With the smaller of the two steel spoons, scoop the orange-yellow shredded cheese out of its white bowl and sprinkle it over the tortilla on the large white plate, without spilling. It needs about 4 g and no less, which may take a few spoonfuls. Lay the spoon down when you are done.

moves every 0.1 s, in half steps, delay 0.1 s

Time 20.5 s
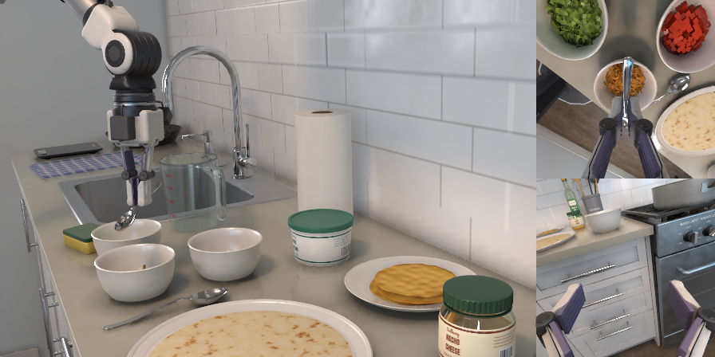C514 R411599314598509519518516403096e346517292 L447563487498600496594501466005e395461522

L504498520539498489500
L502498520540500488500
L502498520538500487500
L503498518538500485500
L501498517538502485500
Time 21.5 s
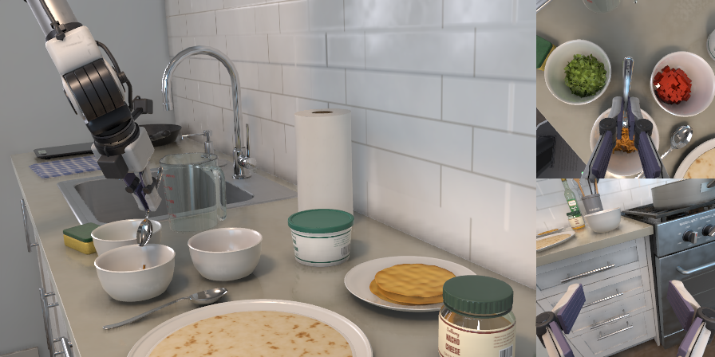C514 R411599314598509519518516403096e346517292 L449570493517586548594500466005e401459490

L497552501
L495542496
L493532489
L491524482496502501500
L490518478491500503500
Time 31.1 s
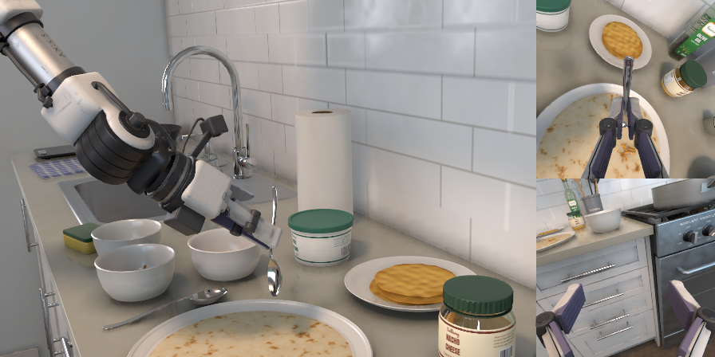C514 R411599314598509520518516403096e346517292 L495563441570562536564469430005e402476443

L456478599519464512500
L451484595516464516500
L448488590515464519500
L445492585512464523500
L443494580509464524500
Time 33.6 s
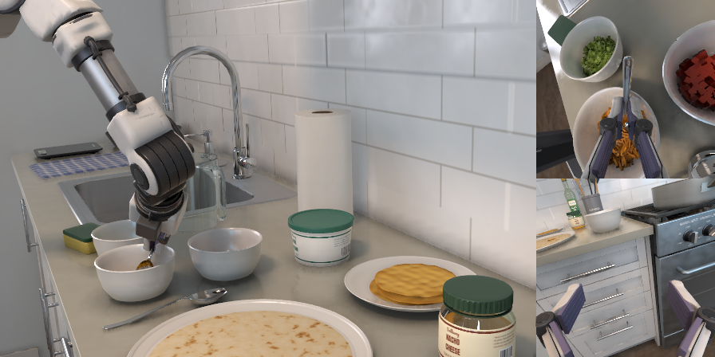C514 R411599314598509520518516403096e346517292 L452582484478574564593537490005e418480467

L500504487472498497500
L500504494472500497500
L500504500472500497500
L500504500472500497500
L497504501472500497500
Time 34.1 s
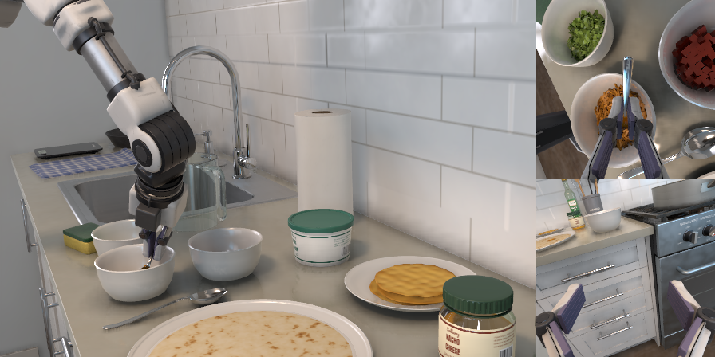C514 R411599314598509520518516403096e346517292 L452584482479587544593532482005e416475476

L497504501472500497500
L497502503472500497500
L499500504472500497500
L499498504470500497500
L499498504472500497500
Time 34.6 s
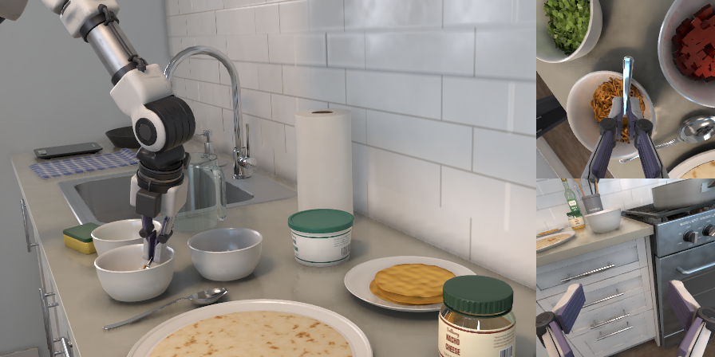C514 R411599314598509520518516403096e346517292 L452585482481596522594524475005e415472491

L499496504472500497500
L497496503471500499500
L499494504471500499500
L498492506472500497500
L498492506472500497500
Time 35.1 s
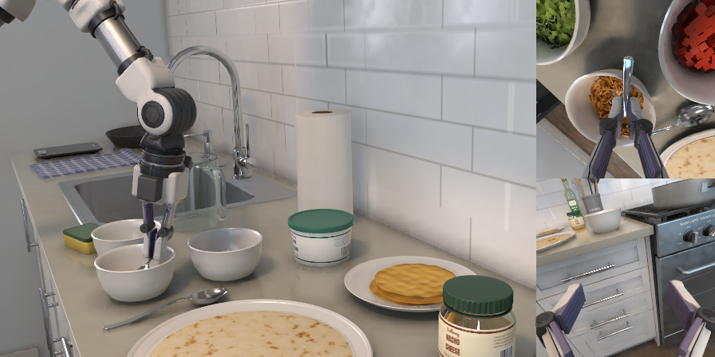C514 R411599314598509520518516403096e346517292 L452584483482598498594516470005e412472508

L497490503472500497500
L496492505472500497500
L498494508472500497500
L496498511472500497500
L498498514473500498500
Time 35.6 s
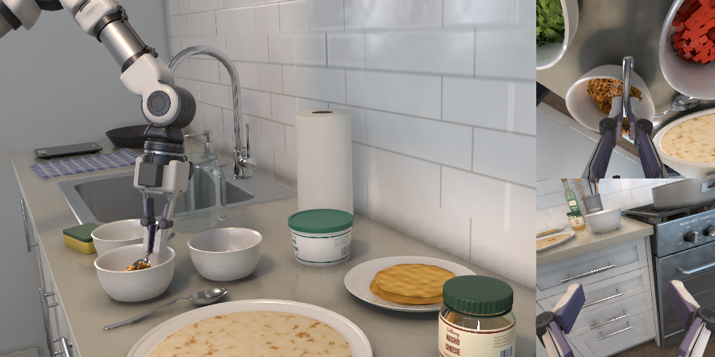C514 R411599314598509520518516403096e346517292 L452582484485595474594506467005e409477526

L497496516473500498500
L497488516475500498500
L495476517479500502500
L493468517482500505500
L491466514479500506500
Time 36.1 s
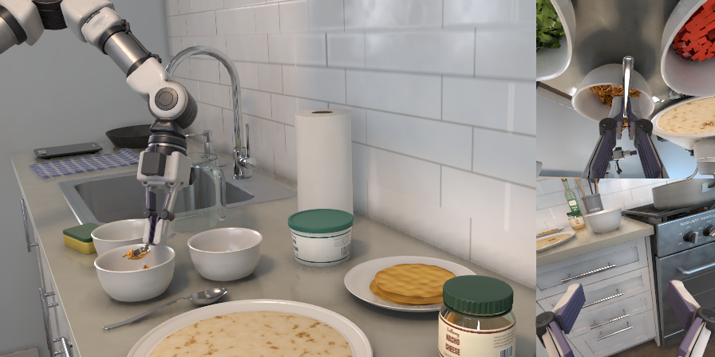C514 R411599314598509520518516403096e346517292 L451579488485588455594500467005e403484542

L493472510477500507500
L493480508476500509500
L494486506480500508500
L495492503488500505500
hold
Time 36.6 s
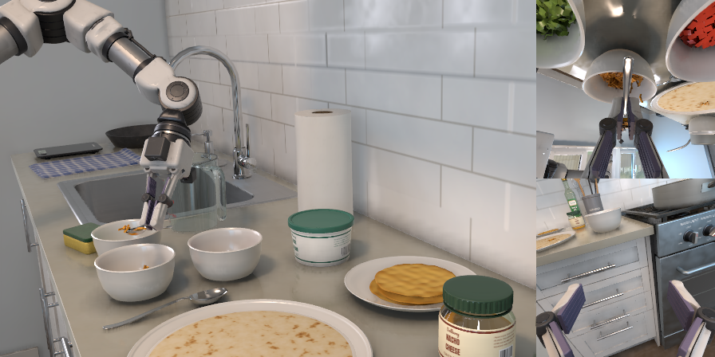C514 R411599314598509520518516403096e346517292 L451574490480578441594500467005e400489550

hold
L496498499500500500500
hold
hold
L506498487500498500500
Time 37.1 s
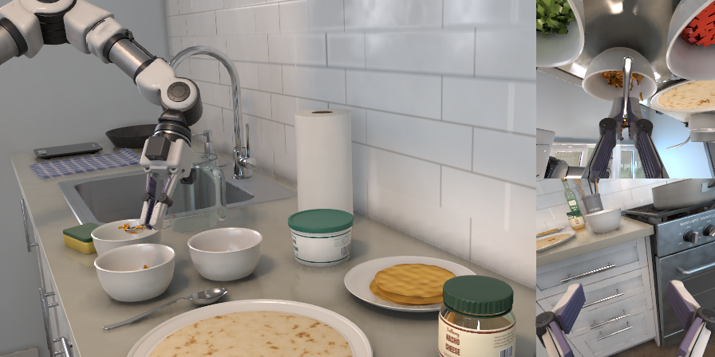C514 R411599314598509520518516403096e346517292 L451574490480578441594500467005e400489550

L515498471500496500500
L529496450500492500500
L538496434500488500500
L543496425501486498500
L546496422501486498500
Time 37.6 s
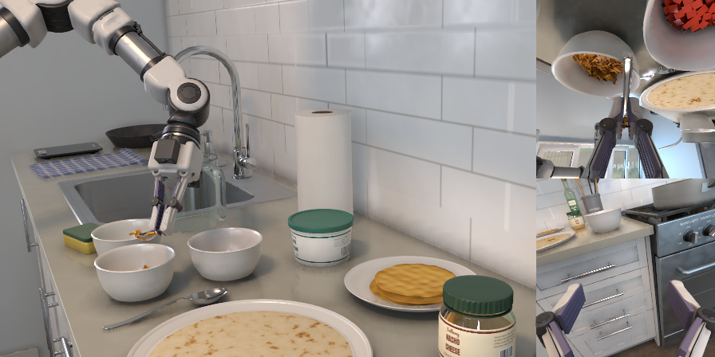C514 R411599314598509519518516403096e346517292 L458574477483578440596501473005e409482533

L548496421499486497500
L550496417499484497500
L550502415499482497500
L550508415499482497500
L548518417499484497500
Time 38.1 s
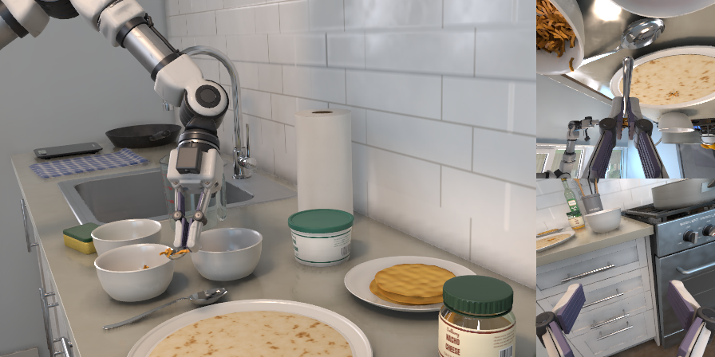C514 R411599314598509519518516403096e346517292 L471575457491579440599501486005e418480508

L546528420501484498500
L546538422501486498500
L543540430501490496500
L540530446511500493500
L532514464521510488500
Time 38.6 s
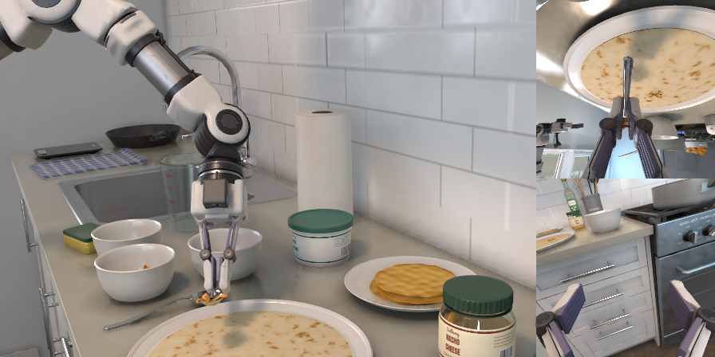C514 R411599314598509519518516403096e346517292 L482583439496581442600500493005e425488486

L526500479528518484500
L520494483529520480500
L519490485529520480500
L518490485529520480500
L518490483530520478500
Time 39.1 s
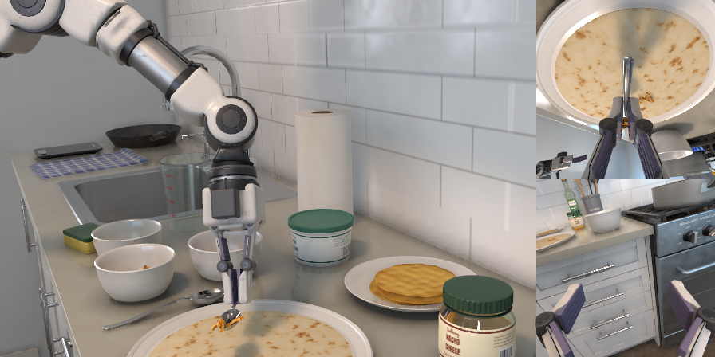C514 R411599314598509519518516403096e346517292 L488583434502593464596489476005e423488473

L517488480528522478500
L516486478527522475500
L514486477527520475500
L512488476525520474500
L510488476523520474500
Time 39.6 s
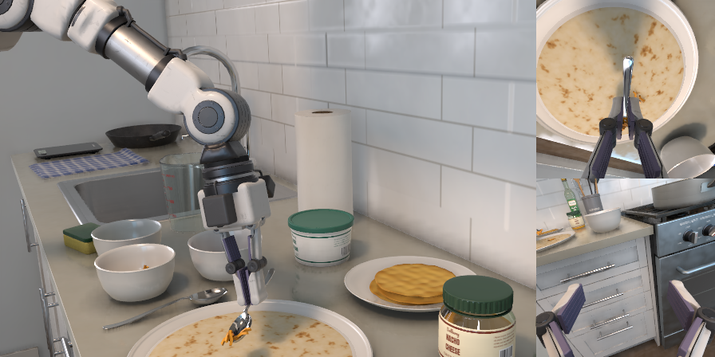C514 R411599314598509519518516403096e346517292 L492580428517597485586478455005e419486460

L508488475524520472500
L506488475522520471500
L506488475520520471500
L504488474520520471500
L504488476519520468500
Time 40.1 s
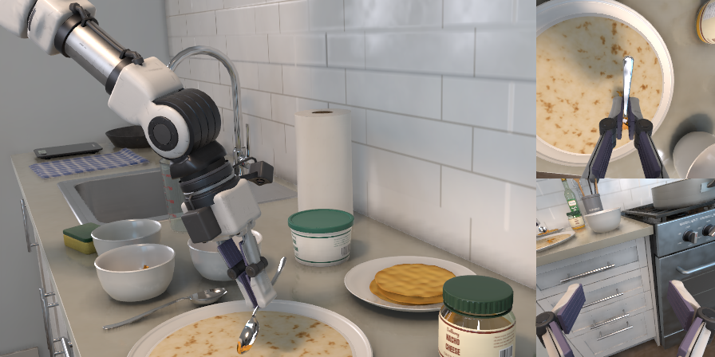C514 R411599314598509520518516403096e346517292 L494577421539592498570469436005e412484449

L504490476519520468500
L501490477517520468500
L499490477515520467500
L499490477513520466500
L498492479512518468500
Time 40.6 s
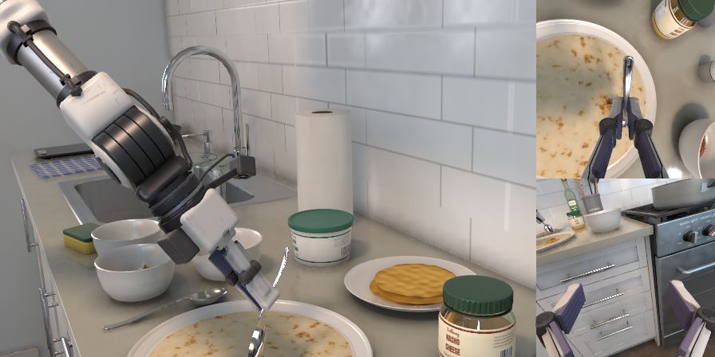C514 R411599314598509520518516403096e346517292 L495575414563578501548462421005e405483440

L497494482509516471500
L496496486506514475500
L496498492503510484500
hold
hold
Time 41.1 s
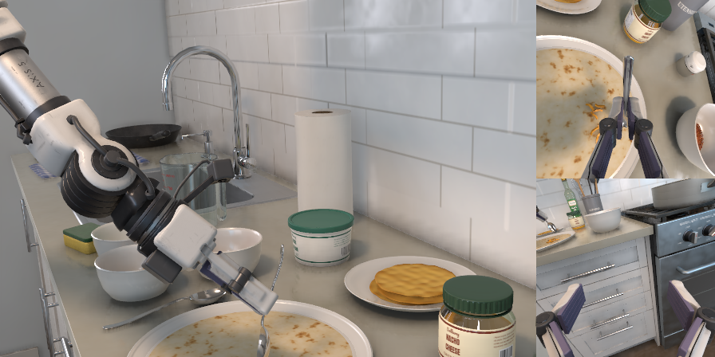C514 R411599314598509520518516403096e346517292 L495575410575566498533460415005e402483435

hold
L496492520503498499500
L492484537506494500500
L485474567510490501500
L477468591514486502500
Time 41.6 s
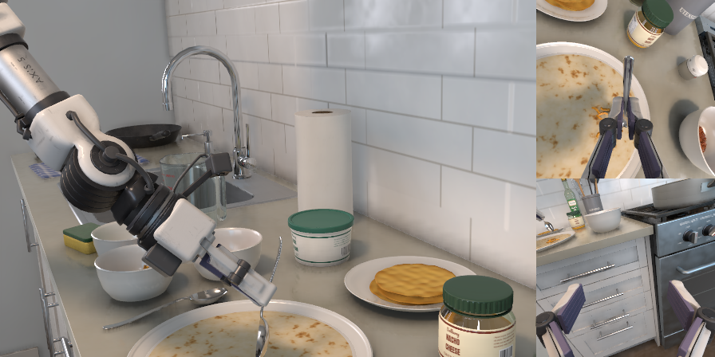C514 R411599314598509520518516403096e346517292 L494572416575566503536463414005e401480437

L470468608518484504500
L465470615519482506500
L460472617517480507500
L458474617516478509500
L455476616513478511500
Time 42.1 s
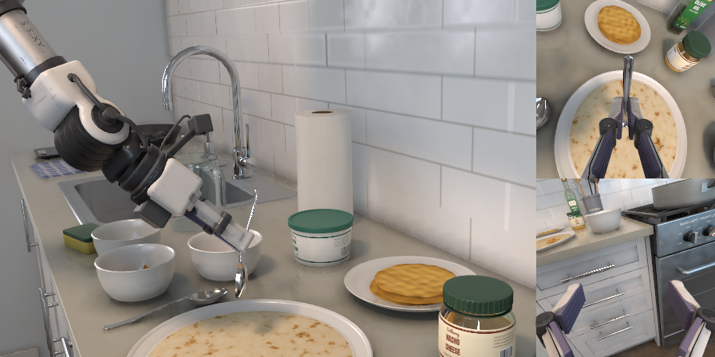C514 R411599314598509520518516403096e346517292 L486565443570568522549476416005e397468448

L451480613513480512500
L445482613510480514500
L441484611507478517500
L436486608505478518500
L432490606502478521500
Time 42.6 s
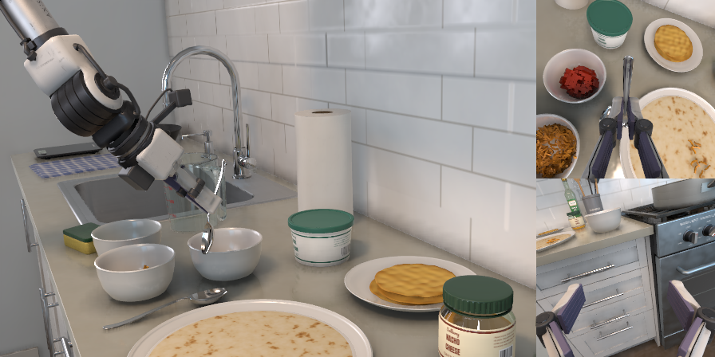C514 R411599314598509520518516403096e346517292 L473560469556574537564488424005e395458466

L425498602496480524500
L421508595491480527500
L427528577491484527500
L437546558492488525500
L461566531495492515500
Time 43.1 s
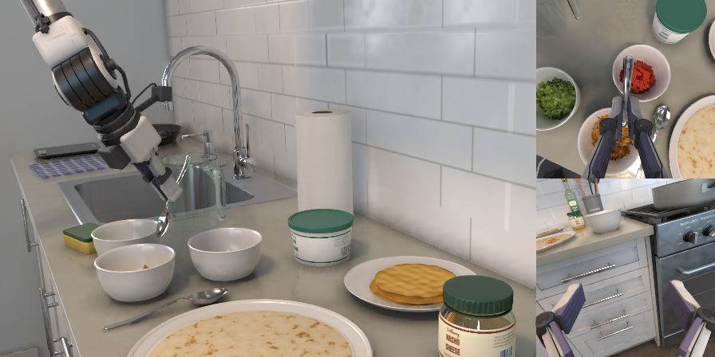C514 R411599314598509520518516403096e346517292 L456564490535586538575498434005e396455493

L481574513
L496564501
L495548496
L491536495
L487530494
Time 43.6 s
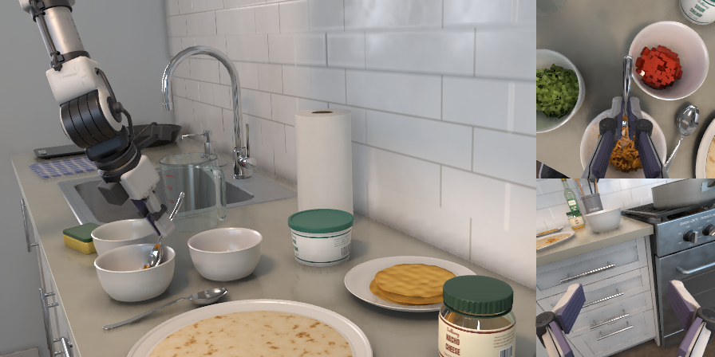C514 R411599314598509520518516403096e346517292 L454579491532587538577500436005e405462492

L483522486497500503500
L481514481494500506500
L481508479486500510500
L483508482481500513500
L487510488478500516500
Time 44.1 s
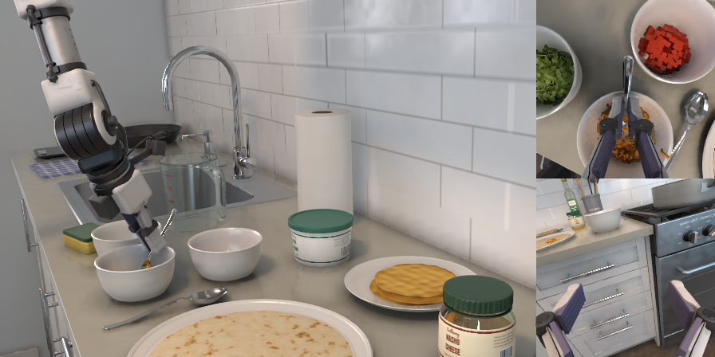C514 R411599314598509520518516403096e346517292 L450583486526591532577500436005e406463490

L491510495477500518500
L492510498477500520500
L493510496477500518500
L492508493477500518500
L490504491477500518500
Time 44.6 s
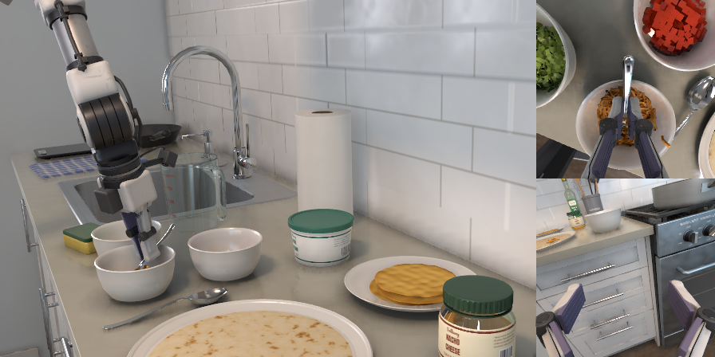C514 R411599314598509520518516403096e346517292 L448585484511598514577500436005e407466503

L488498492479500519500
L491494495479500519500
L492492498477500518500
L496490499477500518500
L497490501477500518500
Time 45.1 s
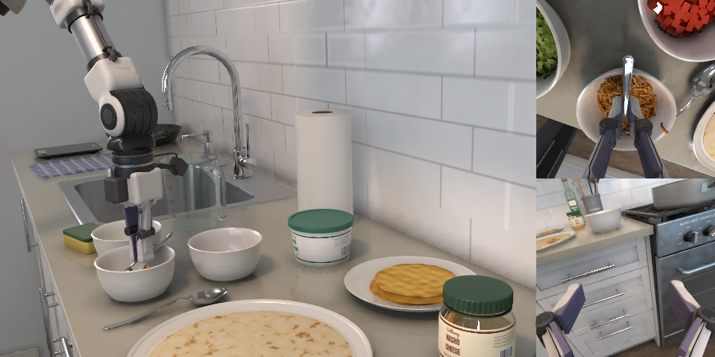C514 R411599314598509520518516403096e346517292 L446584482496600495577500436005e407469514

L499490502477500518500
L501490504478500516500
L502490507480500517500
L503494509479500519500
L506496513479500519500
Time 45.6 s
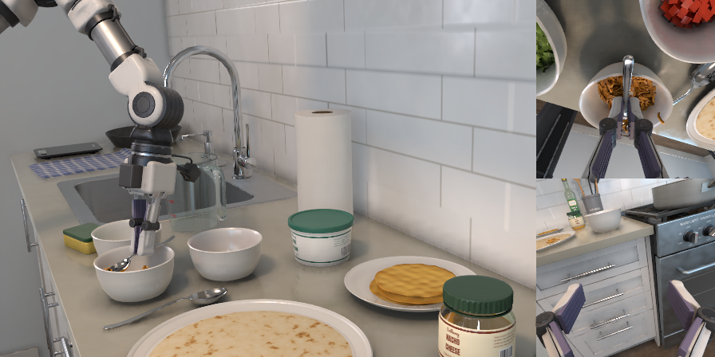C514 R411599314598509520518516403096e346517292 L447582483481595477576500436005e408475524

L508494513480500517500
L510488516482500515500
L508476515485500514500
L508468513486500512500
L505468510483500513500
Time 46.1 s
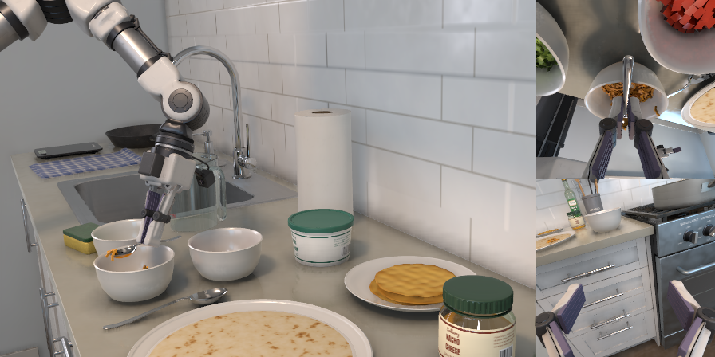C514 R411599314598509520518516403096e346517292 L450578487469588463576500436005e410481530

L504474508481500515500
L503482505481500515500
L501486504483500513500
L499490502491500510500
hold
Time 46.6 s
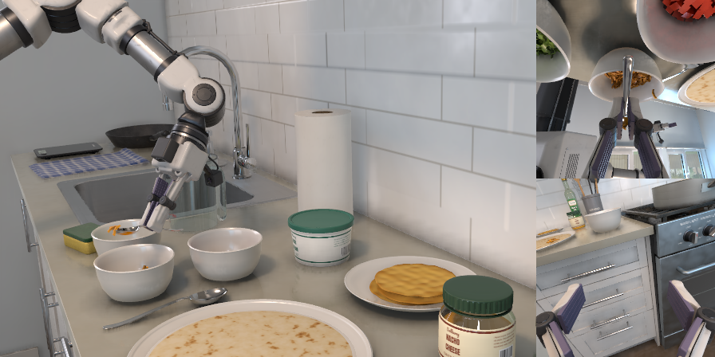C514 R411599314598509520518516403096e346517292 L451574488459578452577500436005e412485532

L496498499
hold
hold
hold
hold
L496498499
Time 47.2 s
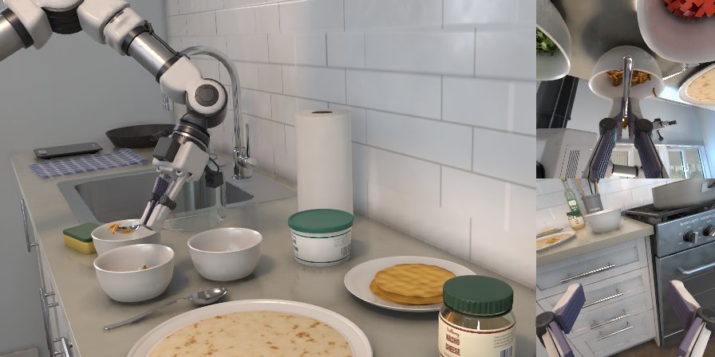C514 R411599314598509520518516403096e346517292 L451574488459577452576500436005e412485532

hold
hold
hold
L501494503508500494500
L504492506518500489500
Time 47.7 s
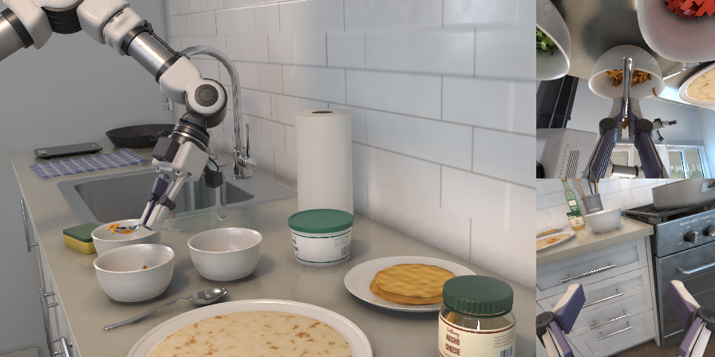C514 R411599314598509520518516403096e346517292 L451574488460579453577500436005e411484532

L506486508528500486500
L505486510535500484500
L506484508537500482500
L506486508537498482500
L504486508538498485500
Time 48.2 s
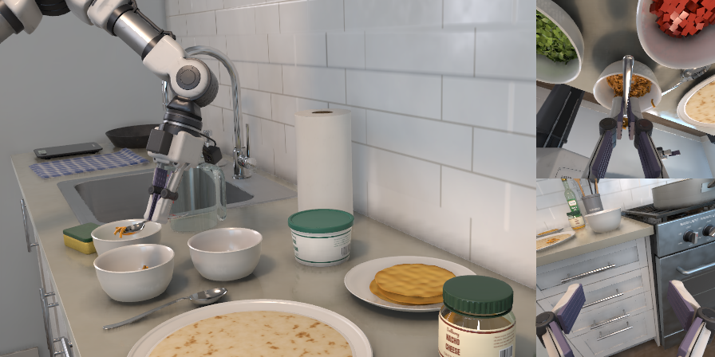C514 R411599314598509519518516403096e346517292 L453571490472593477577508437005e408475526

L502486507538496485500
L501488504538496485500
L499488504536496484500
L497490503538494487500
L495490503538492487500
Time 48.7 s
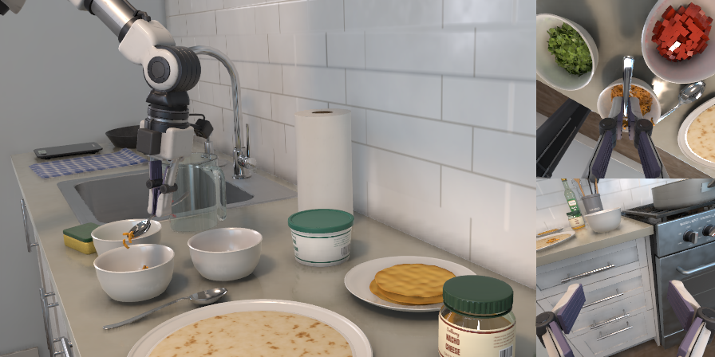C514 R411599314598509519518516403096e346517292 L454568491484598507581517444005e405466513

L495492503537492489500
L493492502537490489500
L494494500537488489500
L494494500537488489500
L492496499535488488500
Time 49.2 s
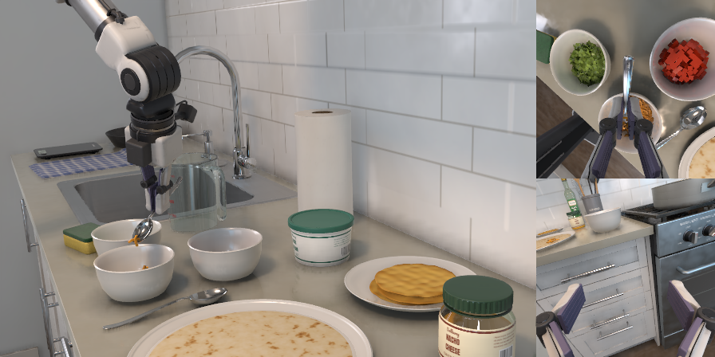C514 R411599314598509519518516403096e346517292 L453567491492592538588525459005e405462494

L492500499536486486500
L492504498536486486500
L490508497536484486500
L491510495534484486500
L491514495532484485500
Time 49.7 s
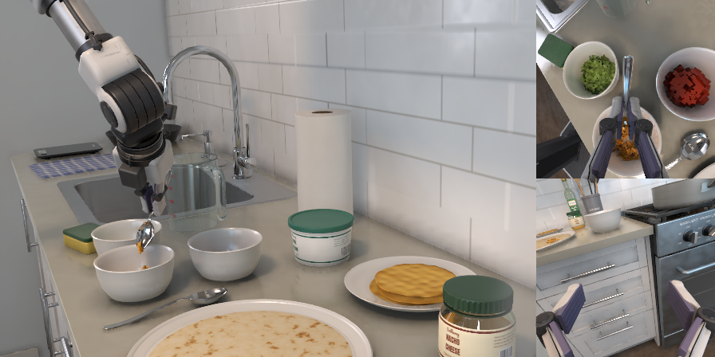C514 R411599314598509519518516403096e346517292 L451568490495578563595523478005e407465475

L491522495530484484500
L490530497528484484500
L492538498520488490500
L494544498
L497538495
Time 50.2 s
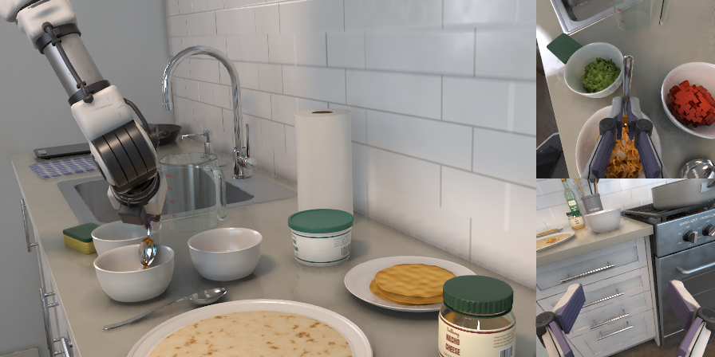C514 R411599314598509519518516403096e346517292 L450576488495564577598517493005e412475462

L501528490496500501500
L508514482490500505500
L516506476487502508500
L519504474482506511500
L516506476475510513500
